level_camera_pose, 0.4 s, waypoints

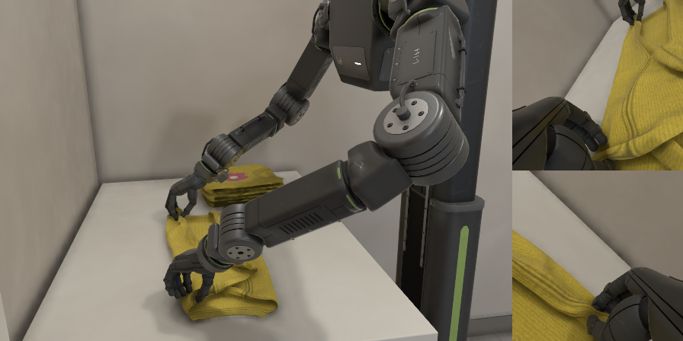R -201 446 1128, -13 99 -2, -98 -13 -16, 0, tips 15 40 99, 18 51 105, 3 51 104, -10 50 102, -23 51 92. L -121 445 750, -15 98 12, 77 19 -61, 17, tips 13 -26 104, 18 -54 105, 3 -56 105, -11 -55 102, -24 -57 92. Base. Camera 464, -1 28 96, 100 2 0
R450612532487599498402487484000t500500500i500500500m500500500r500500500l500500500 L470611438485598512577519439017t500500500i500500500m500500500r500500500l500500500 B500500500

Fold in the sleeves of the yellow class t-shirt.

R451612532488599498402488484000t500504500i500491498m500496499r500497500l500497500 L471611437486598511577518439000t504466483i499521493m501512496r500507500l501507500
